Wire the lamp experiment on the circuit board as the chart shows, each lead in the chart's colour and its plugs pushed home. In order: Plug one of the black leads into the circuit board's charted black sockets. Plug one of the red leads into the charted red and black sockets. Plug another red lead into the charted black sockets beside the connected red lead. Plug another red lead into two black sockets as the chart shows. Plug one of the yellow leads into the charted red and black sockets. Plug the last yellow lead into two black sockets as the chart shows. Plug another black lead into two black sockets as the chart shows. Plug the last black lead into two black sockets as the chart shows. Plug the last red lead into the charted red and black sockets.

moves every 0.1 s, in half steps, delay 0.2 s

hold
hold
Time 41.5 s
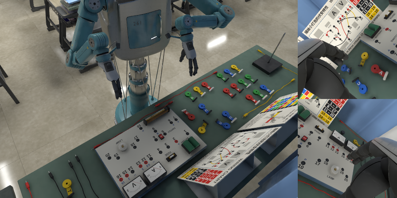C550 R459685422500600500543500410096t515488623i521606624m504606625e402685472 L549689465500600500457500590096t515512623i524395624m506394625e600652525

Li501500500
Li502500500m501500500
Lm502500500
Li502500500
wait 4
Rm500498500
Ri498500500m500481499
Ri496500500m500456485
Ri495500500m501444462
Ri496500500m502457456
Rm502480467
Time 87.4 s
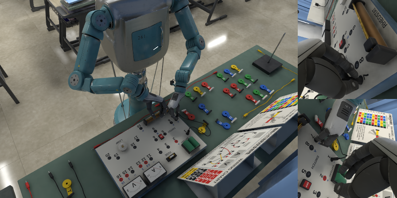C550 R509711401517589458593500536018t515530624i523563626m506563625e417687433 L538742422527591467563509577002t515462624i524446625m506444625e569694521

L499504498t501500500i501500500m500501500
L499502498t500501500i500499500m500499500
L499500498500500500500t500501500i500498500m500499500
L499498498t500502500i500498500m500498500
L500496500t500502500i500497500m500497500
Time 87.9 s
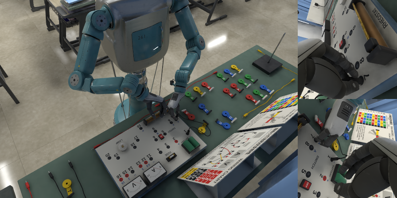C550 R510711401517589458593500536018t515530624i523563626m506563625e417687433 L537742422527591468563509577005t515464624i525445625m506443626e569694521

L498490501t500506500i500492500m500494499
L495482504i499493500
L491466511t500503500i500495500m501497499
L487448519i500499500
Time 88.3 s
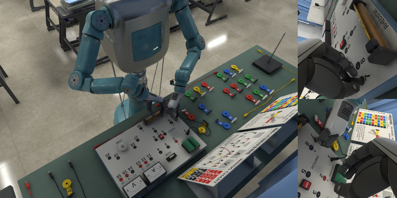C550 R510711401517589458593500536018t515530624i523563626m506563625e417687433 L537741422527591468563509577012t515467624i524441625m506439626e569694521

L480432525
L475424529
L480438523e513488496
L486460517
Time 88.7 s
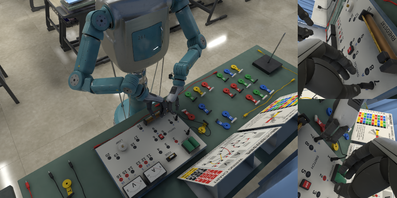C550 R510711401517589458593500536018t515530624i523563626m506563625e417687433 L534730426527591467563509577019t515470624i524437625m507436625e571694522

L492482509
L498494501
hold
hold
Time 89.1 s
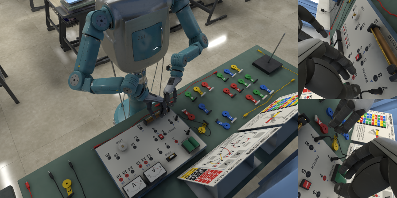C550 R510711401517589458593500536018t515530624i523563626m506563625e417687433 L531721430527591467563509577018t515470624i524437625m507436625e573692522

hold
Lt500504502i499494502m499504498
Lt500517503i498480503m498515486
Lt500529502i495467501m499518469
Lt500535498i493466497m500515458
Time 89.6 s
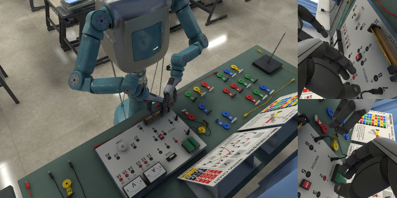C550 R510711401517589458593500536018t515530624i523563626m506563625e417687433 L531721430527591468563509577019t515471624i524436626m507437624e573692522

Lt500528496i493476495m501506465
Lm501500481
Lm501500492
hold
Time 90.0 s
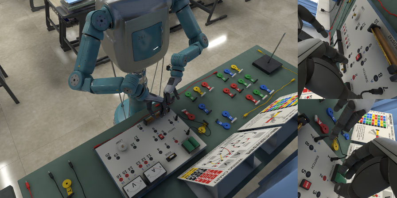C550 R510711401517589458593500536018t515530624i523563626m506563625e417687433 L531721430527591468563509577063t515505625i517399625m506457582e573692522

hold
hold
hold
R504486505501498502500t500496500i500504500m500504500 L512498505501494502500t501491502i500510502
R511466509502494501500 L529494512502484506500t501486502i500516502
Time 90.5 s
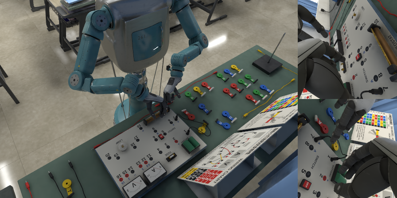C550 R510711401517589458593500536018t515530624i523563626m506563625e417687433 L531721430527591468563509577072t515512623i515394624m507457574e573692522

R522438518507490502500e537486476 L557490522503472510500t500485501i499517501
R529416527510486505500 L580486530502462514500t500489500i500512500
R535404531511482507500 L599484536503452518500t500491499i500511500
R532406530510482505500 L609482540506448519500t500489500i500512500
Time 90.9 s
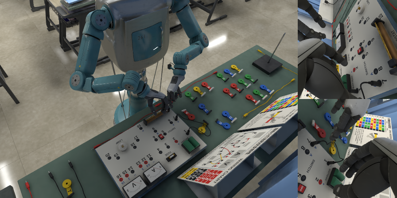C550 R512703403517590461592500540025t515527624i524567626m506567625e420685430 L537719432527592472553510584052t516500625i515409626m507457574e575693525

R524428522507488504500 L611482541505446517500t500488500i500512500
R515456514505492503500 L609482542505446517500t500488500i500512500
R507480508504496501500 L611482541506446519500t500490500i500507500
R502494501 L611480541506446519500t500491500i500505500
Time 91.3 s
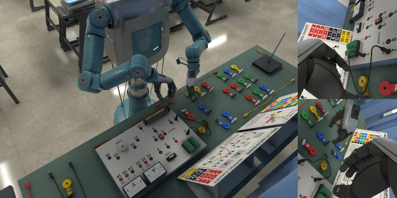C550 R518685409518593469587500550026t515527624i524567626m506567625e433677422 L560716441522596484517513598033t515488625i515423625m507457574e581693536

L612482543505444517500t500501500
L612482543505446517500t500494499i501511498m500500498
L604482539505450517500t500497500i500502500m499500500
L590484535505456515500t500494499i500504499
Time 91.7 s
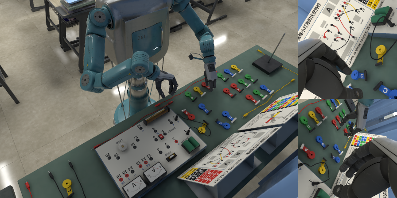C550 R519682410518594471586500552026t515527624i524567626m506567625e435676422 L584712451512599495474508596019t515478625i515430625m507457574e586692544

L566490526503468510500t501487497i501509497m500500498e517484507
L540494515502480506500t500499500i499500500m500500501
L519496507t500495499i500504499m500500499
L505498503502498499500t499506501i499492502m500500502
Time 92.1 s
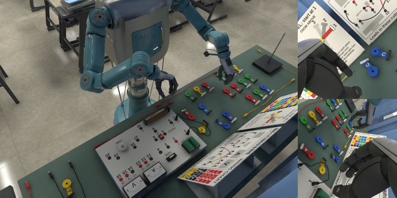C550 R520682410518594471586500552026t515527624i524567626m506567625e435676422 L603709459501600500445501583010t515472624i516437624m506457574e589689547

L500500500t500504501
hold
Lt500502501
B496495500
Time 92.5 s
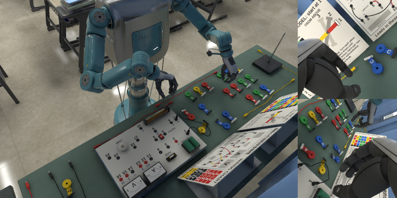C550 R519682410518594471586500552026t515527624i524567626m506567625e435676422 L605708460500600500441499581011t515472624i515435625m506457574e590688547

B490486500
B483476501
B476468501
B471460501
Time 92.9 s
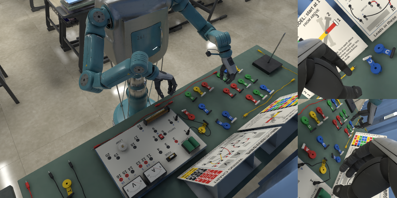C550 R517682410518594471586500552026t515527624i524567626m506567625e432676422 L602709460499600501441499581014t515474625i515433625m506457575e587688547

B468455501
B465451501
B464449501
B464450501
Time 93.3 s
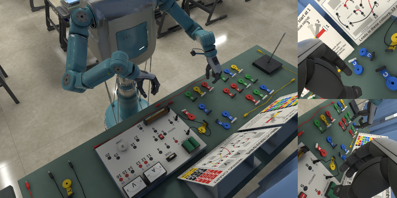C550 R496682410518594471585500552026t515527624i524567626m506567625e411676421 L581708460500600500441499581014t515474625i515433625m506457575e566688547

B466453501
B469457501
B473463501
B479471501
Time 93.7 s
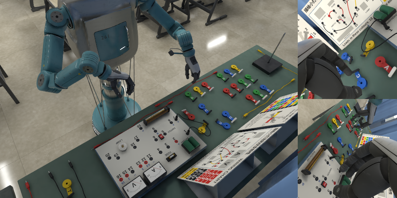C550 R468682410518594471585500552026t515527624i524567626m506567625e384676421 L553708460500600501441500581014t515474625i515433625m506457575e538688547

B485479500
B492489500
hold
hold
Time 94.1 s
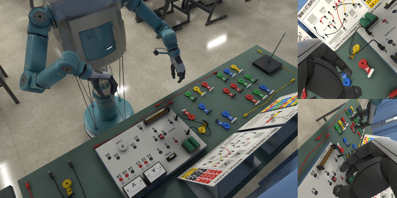C550 R451682410518594471585499552026t515527624i524567626m506567625e367676421 L536708460500600500441500581014t515474625i515433625m506457575e521688547

hold
hold
hold
hold
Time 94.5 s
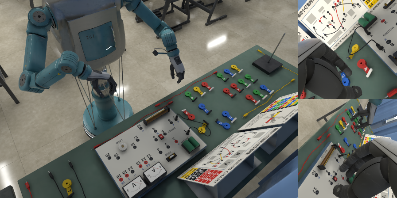C550 R451682410518594471585500552026t515527624i524567626m506567625e366676421 L536708460500600501441499581014t515474625i515433625m506457575e520688547

hold
L502516501t500498500i500501500
L503536503t500493498i500504499m500500499
L507568504t500497500i500501500
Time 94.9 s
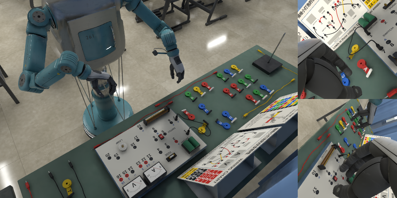C550 R451682410518594471585500552026t515527624i524567626m506567625e366676421 L536708460500600501441499581014t515474625i515433625m506457575e520688547

L512596507t500496499i500502499
L512612507t501492498i501508498m500500498
L510614505498498501500t500501501i500500501m500500501
L506602505t500499500i500500501m500500501
